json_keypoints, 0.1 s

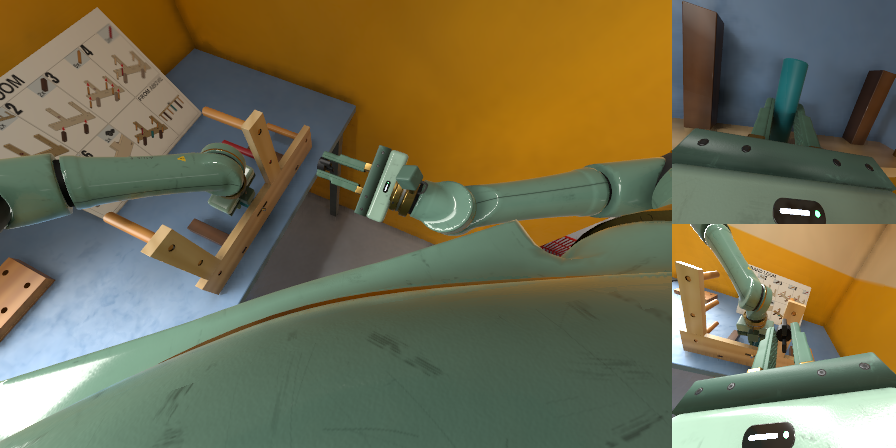R 359 -65 272, 66 75 -3, 65 -55 52, 20. L 479 137 51, 28 11 -95, 73 -67 14, 26. Base. Camera 110 5 631, 37 -13 -92, -30 -95 2
{"right": {"points": [279.5, -155.4, 276.3, 345.8, -54.4, 261.7, 371.9, -76.4, 282.7]}, "left": {"points": [445.1, 123.6, 165.7, 496.3, 121.1, 54.8, 462.3, 152.0, 48.1]}, "base": [0.0, 0.0, 0.000]}

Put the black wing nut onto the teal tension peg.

{"right": {"points": [278.8, -155.9, 273.4, 350.5, -59.8, 257.4, 365.5, -71.9, 280.7]}, "left": {"points": [444.0, 122.7, 166.0, 491.6, 123.4, 54.3, 464.6, 147.9, 49.0]}, "base": [0.1, -0.2, 0.000]}
